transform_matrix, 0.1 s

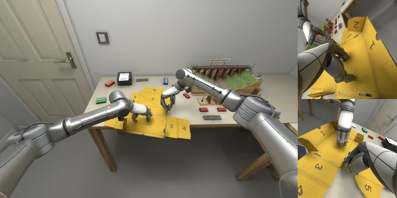R 691 -134 912, -22 -4 -98, 16 98 -7, 0, tips 17 41 134, 26 55 136, 6 56 135, -11 55 132. L 634 30 869, 15 0 -99, -16 99 -2, 56, tips 13 -15 134, 25 -88 135, 6 -88 135, -11 -89 131. Base. Camera 138 -2 1480, 75 -2 -66, -2 -100 0
right matrix: -0.962 0.161 -0.219 0.691 0.173 0.984 -0.037 -0.134 0.209 -0.074 -0.975 0.912; gripper: 0.000; thumb: 0.017 0.041 0.134; index: 0.026 0.055 0.136; middle: 0.006 0.056 0.135; ring: -0.011 0.055 0.132
left matrix: -0.975 -0.159 0.154 0.634 -0.161 0.987 0.003 0.030 -0.152 -0.022 -0.988 0.869; gripper: 0.056; thumb: 0.013 -0.015 0.134; index: 0.025 -0.088 0.135; middle: 0.006 -0.088 0.135; ring: -0.011 -0.089 0.131
base: 0.000 0.000 0.000

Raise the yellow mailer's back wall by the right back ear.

right matrix: -0.961 0.163 -0.222 0.691 0.176 0.984 -0.038 -0.135 0.212 -0.076 -0.974 0.911; thumb: 0.019 0.061 0.126; index: 0.023 0.045 0.131; middle: 0.006 0.051 0.133; ring: -0.011 0.051 0.130
left matrix: -0.974 -0.165 0.153 0.635 -0.165 0.986 0.009 0.032 -0.152 -0.017 -0.988 0.865; gripper: 0.064; thumb: 0.012 -0.009 0.134; index: 0.025 -0.093 0.136; middle: 0.006 -0.093 0.135; ring: -0.011 -0.094 0.132
